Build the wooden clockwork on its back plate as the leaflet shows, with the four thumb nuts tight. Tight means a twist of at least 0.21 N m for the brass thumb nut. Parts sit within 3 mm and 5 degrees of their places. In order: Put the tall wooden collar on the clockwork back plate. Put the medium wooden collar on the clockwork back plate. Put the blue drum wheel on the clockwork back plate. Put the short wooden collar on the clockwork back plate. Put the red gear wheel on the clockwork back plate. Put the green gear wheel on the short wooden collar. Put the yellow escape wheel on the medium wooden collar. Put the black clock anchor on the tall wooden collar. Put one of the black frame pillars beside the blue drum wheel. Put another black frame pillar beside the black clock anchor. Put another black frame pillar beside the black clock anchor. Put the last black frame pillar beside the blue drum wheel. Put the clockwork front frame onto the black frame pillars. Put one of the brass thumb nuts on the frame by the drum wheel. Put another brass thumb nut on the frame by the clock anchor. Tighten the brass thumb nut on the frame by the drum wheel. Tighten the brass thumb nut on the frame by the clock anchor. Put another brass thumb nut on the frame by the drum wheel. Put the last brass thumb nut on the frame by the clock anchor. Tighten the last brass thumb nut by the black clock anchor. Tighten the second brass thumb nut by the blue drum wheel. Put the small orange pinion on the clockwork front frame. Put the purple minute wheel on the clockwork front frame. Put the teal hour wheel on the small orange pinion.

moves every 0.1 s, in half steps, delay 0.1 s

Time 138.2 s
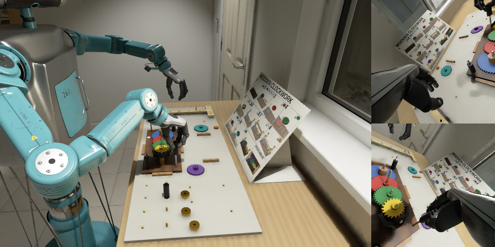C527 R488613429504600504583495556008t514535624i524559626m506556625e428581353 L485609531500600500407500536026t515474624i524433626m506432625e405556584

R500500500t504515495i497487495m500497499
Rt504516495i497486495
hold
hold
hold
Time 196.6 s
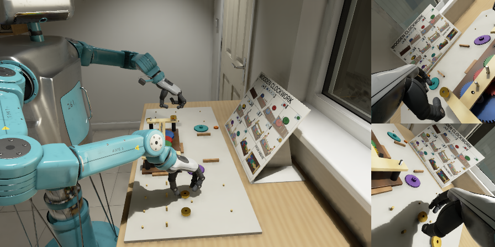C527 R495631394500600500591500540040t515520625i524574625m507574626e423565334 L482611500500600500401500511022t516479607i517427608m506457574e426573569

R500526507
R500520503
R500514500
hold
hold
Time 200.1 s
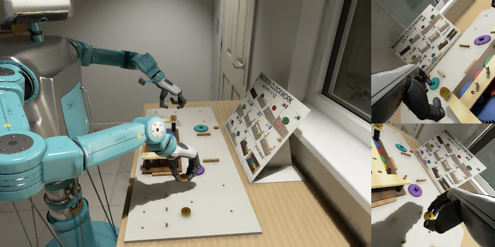C527 R494621401500600500587500550020t515529625i523565625m506563625e425564335 L482611500500600500401500511022t516479607i517427608m506457574e426573569

R480458578498470501500e539482526
R479468581500470500500
R479480581501468502500
R482488572501470502500
R487496554500476500500
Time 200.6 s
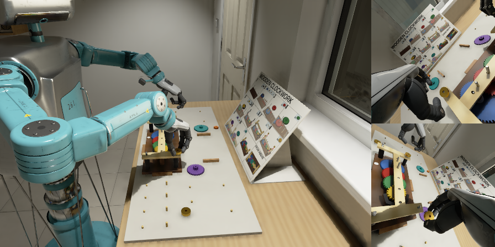C527 R489612424499600500567501574020t515529625i523565625m506563625e436561344 L482611500500600500401500511022t516479607i517427608m506457574e426573569

R493504535502482499500
R495510521502488499500
R497510510500494500500
hold
hold
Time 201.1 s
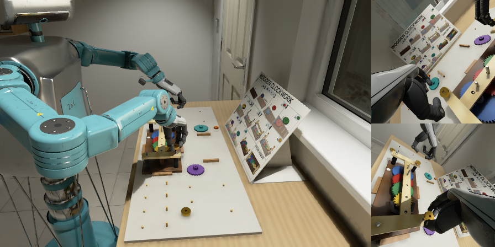C527 R488614430500600500559500581020t515529625i523565625m506563625e439562347 L482611500500600500401500511022t516479607i517427608m506457574e426573569

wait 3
Lt500501501i500499502m500500501
Lt501505508i500492510m500499511
Lt501516516i501480517m499486534
Lt501526515i503473513m499456547
Lt499527507i506478505m501443536
Lt499517501i504491500m501458515
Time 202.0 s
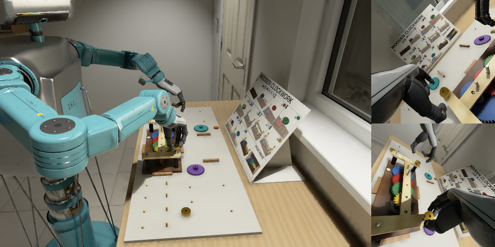C527 R488614430500600500559500580020t515529625i523565625m506563625e439562347 L482612500500600500401500511068t517500624i518401625m505431619e426573569

Lt498507500i504496500m501476502
Lt499503500m501489500
Rt501511497m500493497 Lt499501500
hold
Lt500495501i500509501m500506500
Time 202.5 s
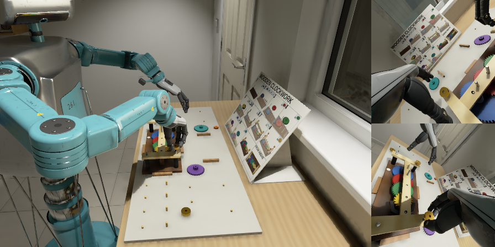C527 R488614430500600500559500580019t515529625i523565625m506562625e439562347 L482612500500600500401500511096t515512623i523394624m507394626e426573569

Lt500489501i500515501m500512499
Lt500488501i500514501m500511500
Rt501512496m499492497 Lt500489501i500512500m500511500
Rt501513496 Li500512500m500512500
Li500511500m500512500
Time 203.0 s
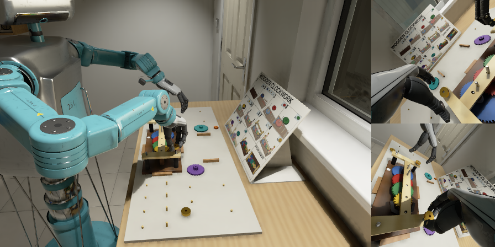C527 R488614430500600500559500580019t515530625i523565625m506562625e439562347 L482612500500600500401500511071t515498627i523413626m507409625e426573569

Lt500498498i500510500m500512500
Lt500494499i500505500m500511500
Lt500491500i500504500m500505500
Lt500490500m500504500
Lt500495500i500501500m500501500
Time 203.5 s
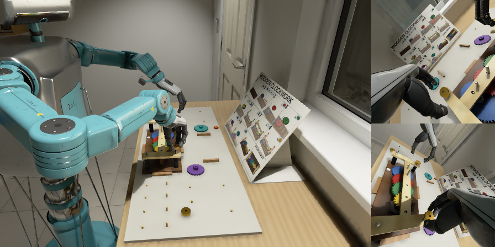C527 R488614430500600500559500580019t516530624i523565625m506562625e439562347 L482612500500600500401500511050t516490625i523425626m507424625e426573569

Li500503499m500504499
Lt500499500i501500500m500501500
hold
Lt500493499i500502500m500502500
Lt500497500i500499500m500499500
Lt500496500i500501500m500501500
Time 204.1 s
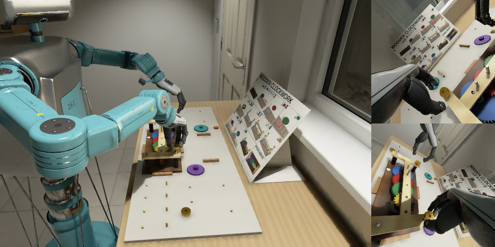C527 R488614430500600500559500580019t516530624i523565625m506562625e439562347 L482612500500600500401500511039t516482624i524427625m507427625e426573569

Lt499499500i500498500m500498500
Rt500512497 Li500499500
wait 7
L500502497
L501506494
L501508494
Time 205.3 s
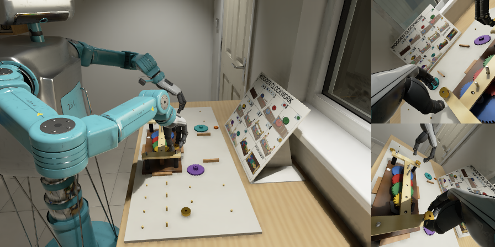C527 R488614430500600500559500580019t515529625i523565625m506562625e439562347 L482612500500600500401500511040t515481624i524426625m507425625e426573569

R500502500 L503508493
R500504500t499512497 L501510492
R502508499 L500510493
R500510500 L501510494
R500508500 L502510496
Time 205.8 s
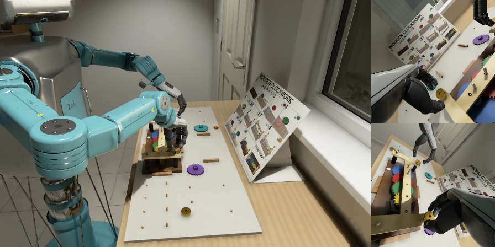C527 R488615430500600500559500580019t515529625i523565625m506562625e439563347 L483614498500600500401500511040t515481624i524426625m507425625e427575567

R500506500 L500510497
R500506500t500513496i499495499m500492496 L499510498
R500508500t500514496 L500512500
R500510500m500491496 L500512500
R500510500i500494498 L500508500
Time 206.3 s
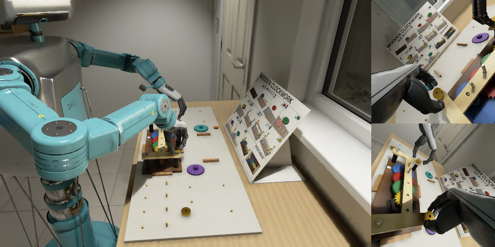C527 R488617430500600500559500580019t514529624i523565625m506562625e439564347 L483618497500600500401500511040t515481624i524426625m507425625e427577566

R500506500
R500502500t500515495
hold
R500502500t501515496i499495499
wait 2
R500502500500520500500 Lt500495500i500505500m500505500
R500502500500544500500 L502500499
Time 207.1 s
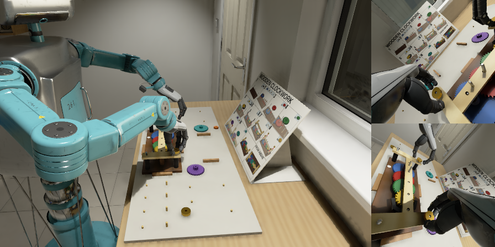C527 R488618430500600500561500579019t515529624i524564625m506562625e439564347 L483618497500600500401500511040t515480624i524426625m507426625e427577566

R500502500500562500500 Lt500495500i500505500m500505500
R500502500500574500500e512512521 Lt500496500i500505500m500505500
R500502500500580500500 L500500500500504500500t500496500i500505500m500505500
R500502500500582500500 L500502500500508500500t500496500i500505500m500505500
R501502502500582500500 L500502500500520500500t500496500i500505500m500505500
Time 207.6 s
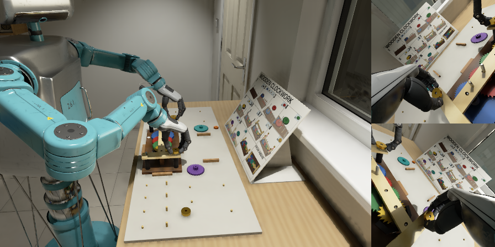C527 R488618429499600500596500528019t514529624i524564625m506562625e441567351 L483618497500600500401500513024t515473624i524434625m507434625e426576566

R501502502499582498500e535516563 L500500500500536500500t500500499i500501500m500501500
R501502502499582498500t502516495 L498500501501564502500t500494499i499503499m500502499
R501502502499576498500 L498502501500586503500t501488497i499506498m500504498
R500502500500548500500 L500500500498594501500t501485496i498509497m500507497
L500500500497592500500
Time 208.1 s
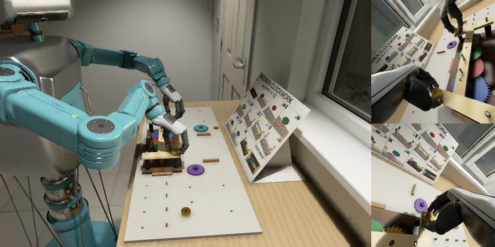C527 R487618430500600500591500459019t513529624i524564625m506562625e449572367 L483618497499600501422499562020t515470624i524435626m506436625e423573571

R502502499498504501500t504516495 L500500500499592498500t501486496i499510497m499508497
L500500500500594500500
L500500500500598500500
L500500500500600500500
L499500498500600500500e558494434
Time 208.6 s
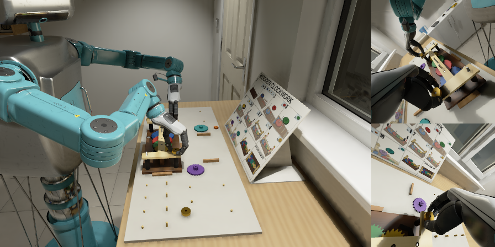C527 R487618430500600500590500456019t515529624i524564625m506561625e450573369 L483618497500600500508500600019t515470624i525436625m506437625e431572563

L499500498500600500500
L500500500500600500500
L500500500502600499500
L499500498502600499500e545474411
L499500498502600499500e539458418
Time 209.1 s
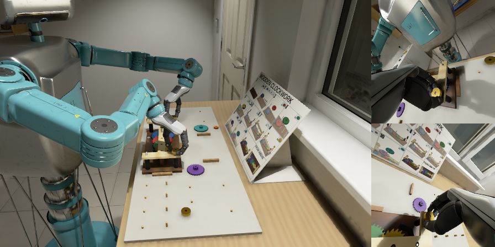C527 R487618430500600500590500456019t515529624i524564625m506561625e450573369 L483618497500600499579500561019t515471624i525437625m505437625e443570546

L500498500502570499500i498508498m501505498
L500498500503530500500
R501500502
hold
Rt502515497m500492497 Lt500486496i498507498m500505498
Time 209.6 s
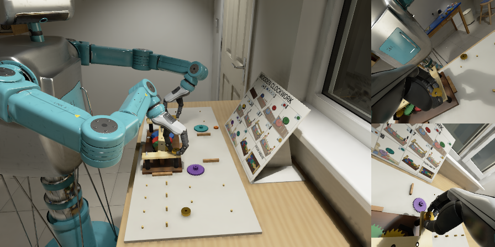C527 R488618430500600500590500456019t515529624i524564625m506561625e450573369 L483618497499600500597501524019t516471624i524436625m506437625e448564533

R500502500500496500500t501507499i499498500m500497499 L500500500502498499500t500494498i499503499m500502499
R500502500500492500500t500499500i500501500m499500500 L500500500500494500500t500501500i501500500m500499500
R500500500500482500500m500501500 L500500500500482500500t500501500i500499500
R500500503500470500500t500498500i500502500m500502500 L501500502499468498500t500501500i500498500m500498500e494498529
R500500503500444500500t500498500i500502500m500502500e483480453 L501500502499446498500t500502500i500498500m500498500
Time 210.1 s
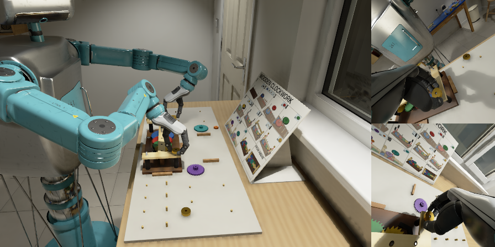C527 R488618430500600500594500465022t515527625i524565625m506563625e449573367 L483618497500600500594500533023t515473624i524435626m506436625e448565535

R498500501500416500500t500496500i500504500m500504500 L501500502500420500500t500504500i500496500m500496500
R498498501500400500500t500494500i500507500m500510500 L500500500500406500500t500506500i500493500m500493500
R497500500501396502500i500505500m501510500 L500500500500402500500
R499500498503400500500m500506500e467472447 L498500501498406501500m500496500e449504583
R500500500503408500500t500499500m500501500 L498500501497412500500t500501500
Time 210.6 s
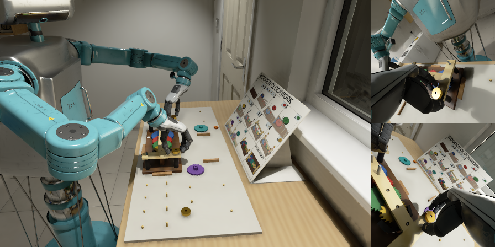C527 R487618430499600499589501545037t515521625i523572625m506574625e442568351 L483618497500600501544499590036t515479624i524428626m506428625e440567553

R502498499501414502500m500499500e494470485 L501500502499416498500
R502498499501416502500 L501500502499420498500
R503498498502416499500 L500500500497422500500
R503500500502416499500 L500500500497420500500
R501500502500414500500 L500500500500418500500
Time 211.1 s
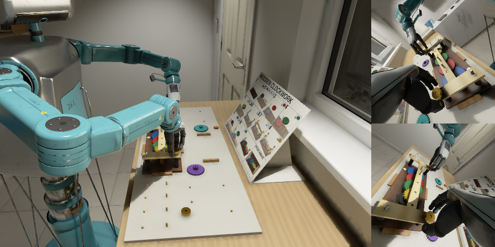C527 R487618430500600500522500598038t515520625i523572625m506573625e441563350 L483618497500600501462500593037t515480624i524427626m507428625e426565571

R500500500500412500500 L500500500500418500500
R500500500500410500500 L499500498498416501500
R500500500500408500500e542502576 L499500498498414501500
R498502501498402501500 L502500499499408498500
R501500502497396500500e541488601 L503500500500404497500
